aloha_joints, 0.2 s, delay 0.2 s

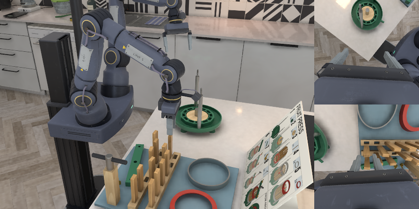R joints -18 23 -37 89 -6 67 -13, 462 -341 159, 0 0 -100, -2 -100 0, 35. L joints -12 -3 -5 102 -1 69 -55, 392 185 275, 19 -36 -91, -88 -48 1, 110. Torso joints 577. Base. Camera 643 -1271 789, -21 85 -49, 97 24 -1
[-0.217, -0.052, -0.084, 1.788, -0.009, 1.213, -0.969, 1.00, -0.315, 0.394, -0.648, 1.556, -0.113, 1.170, -0.224, 0.32, 0.577, 0.000, 0.000, 0.000]

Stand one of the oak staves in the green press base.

[-0.217, -0.052, -0.084, 1.788, -0.009, 1.213, -0.969, 1.00, -0.288, 0.428, -0.641, 1.598, -0.097, 1.092, -0.226, 0.32, 0.577, 0.000, 0.000, 0.000]
